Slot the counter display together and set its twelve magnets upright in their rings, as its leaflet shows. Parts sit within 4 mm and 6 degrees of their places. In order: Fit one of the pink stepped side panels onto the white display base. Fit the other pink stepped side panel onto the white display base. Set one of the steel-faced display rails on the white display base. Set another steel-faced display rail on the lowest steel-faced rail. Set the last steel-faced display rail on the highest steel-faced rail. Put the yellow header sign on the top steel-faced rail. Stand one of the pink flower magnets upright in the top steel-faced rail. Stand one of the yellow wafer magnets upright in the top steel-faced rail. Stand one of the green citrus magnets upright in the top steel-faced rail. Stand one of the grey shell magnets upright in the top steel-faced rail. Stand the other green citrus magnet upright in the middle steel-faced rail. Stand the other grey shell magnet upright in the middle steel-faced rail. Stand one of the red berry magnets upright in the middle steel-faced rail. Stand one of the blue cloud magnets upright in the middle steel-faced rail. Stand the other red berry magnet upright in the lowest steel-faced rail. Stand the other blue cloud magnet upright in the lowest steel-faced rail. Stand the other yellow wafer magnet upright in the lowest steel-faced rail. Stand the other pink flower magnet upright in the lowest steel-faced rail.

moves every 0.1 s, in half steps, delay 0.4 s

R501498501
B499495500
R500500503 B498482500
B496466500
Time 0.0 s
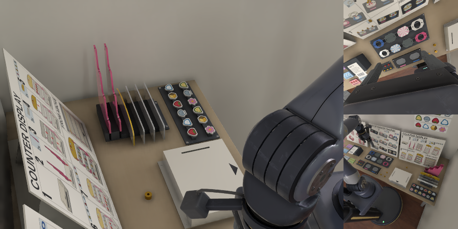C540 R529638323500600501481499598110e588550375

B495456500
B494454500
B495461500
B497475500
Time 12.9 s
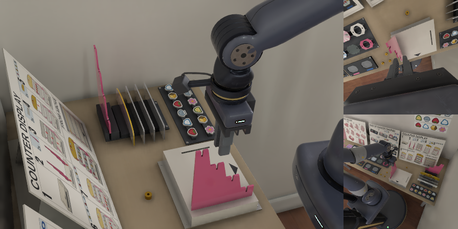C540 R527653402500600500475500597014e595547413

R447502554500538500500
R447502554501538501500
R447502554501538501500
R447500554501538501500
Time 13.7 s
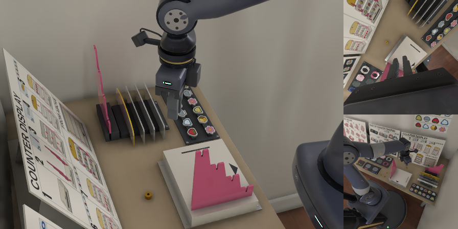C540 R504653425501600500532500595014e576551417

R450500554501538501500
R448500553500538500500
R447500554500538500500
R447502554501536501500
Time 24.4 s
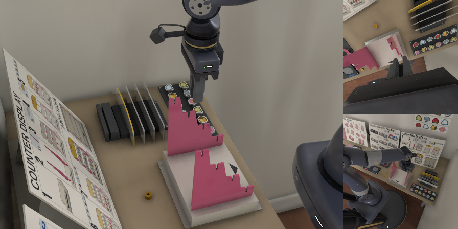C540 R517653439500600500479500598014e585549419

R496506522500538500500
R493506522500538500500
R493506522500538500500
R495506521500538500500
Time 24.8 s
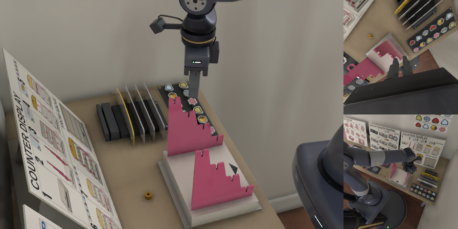C540 R515654444501600500507500600014e582550421

R496506522501538501500
R495506524501538501500
R493506522500536500500
R495506521500536500500
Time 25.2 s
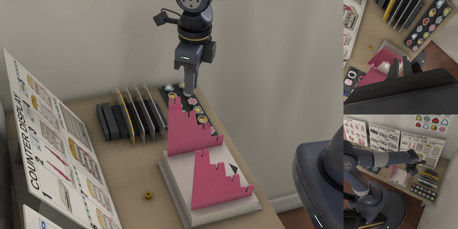C540 R514655448501600500535500594014e579551423

R495506521500538500500
R495506521500538500500
R495506521500538500500
R495506524500536500500
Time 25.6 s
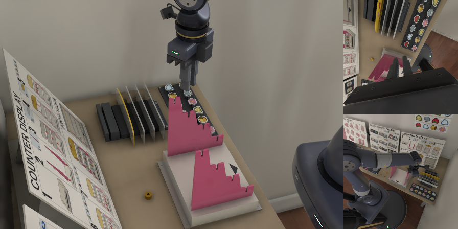C540 R513657453501600500560500580014e577552425

R492508527501536501500
R486516529501536501500
R469534540500530500500
R450552552500524500500
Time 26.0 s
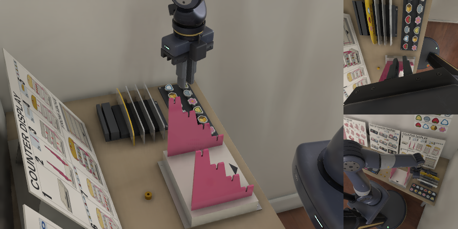C540 R512658458501600500580500560014e574553428

R437564555
R438566551500504500500
R450566540
R465564530
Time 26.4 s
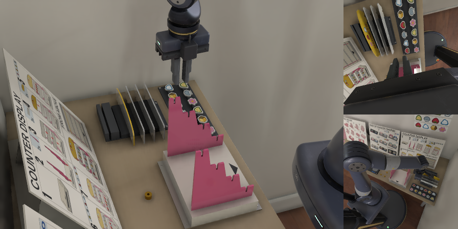C540 R509661463500600500592500539014e568556432

R481552515
R496536504
R501518499
hold
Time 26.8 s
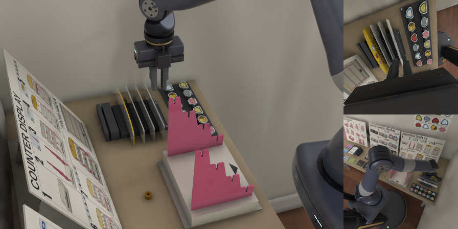C540 R495677475501600499595499531014e553568442

hold
hold
hold
R501498499
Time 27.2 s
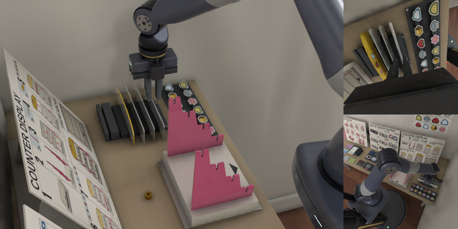C540 R492685478501600500595499532014e548573446

R503498497
hold
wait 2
R500520500
R500542500
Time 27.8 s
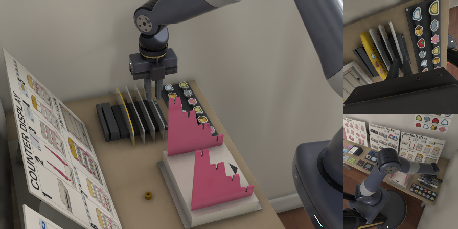C540 R493685477501600500595499532014e548572445

R501546499
R503534500
R503520500501500501500
hold
hold
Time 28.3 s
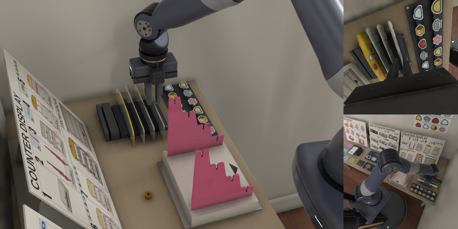C540 R493690477501600500595499532014e546575446

R500498500500500500486
hold
R501498499
hold
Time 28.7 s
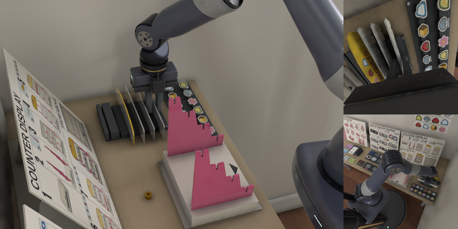C540 R493695477500600500595500532014e544577447

hold
hold
R503476500
R508454500
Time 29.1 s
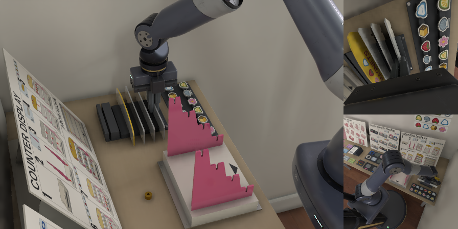C540 R493695477501600500595499532003e544577447

R537444499
R567446496
R585450495
R592454494
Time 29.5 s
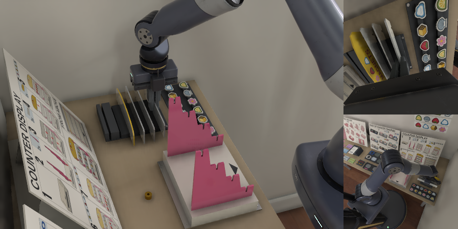C540 R493691477500600500595500532002e545576447

R594458487
R589462476
R577472451
R561482428
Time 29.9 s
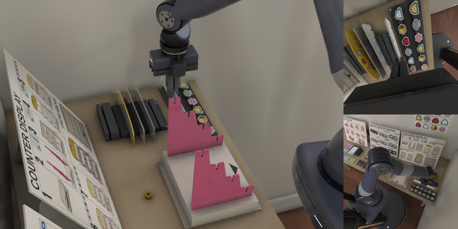C540 R507681476500600500595500532002e556566443

R542492410
R530498402
R526502401
R524502402
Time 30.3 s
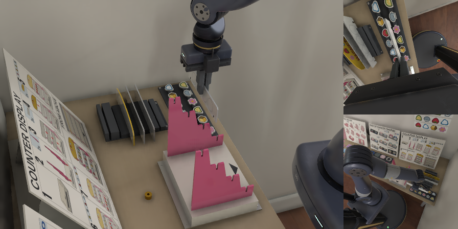C540 R525674468500600500595500532002e571556436

R524502402
R524502402
R521504413
R516506426
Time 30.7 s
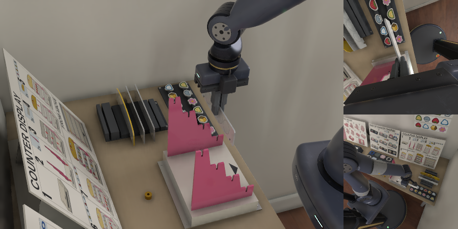C540 R531673450500600501595499532002e580551426

R511508447
R504508466
R502506485
R500502494
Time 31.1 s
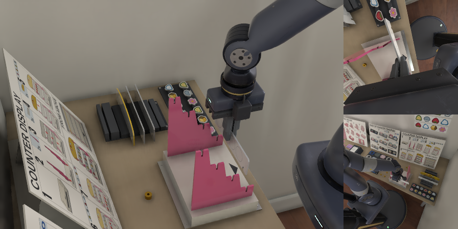C540 R537675428500600501595499532002e585549418

hold
hold
hold
hold
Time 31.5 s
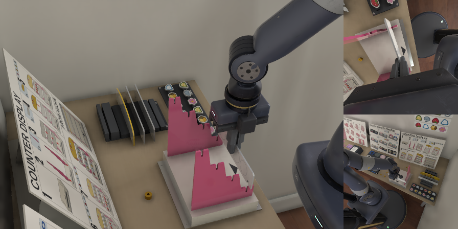C540 R538676422501600501595499532002e586549416

R499500501
hold
R499500501
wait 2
R500508503
R500516506
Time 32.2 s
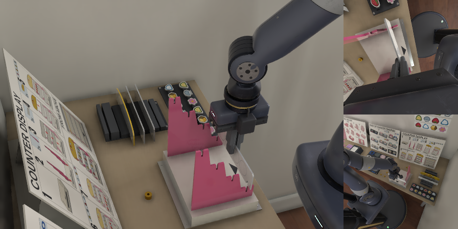C540 R537676422501600500595499532002e585549416

R501520504
R501518501
R500518500
R500520500
R500522500
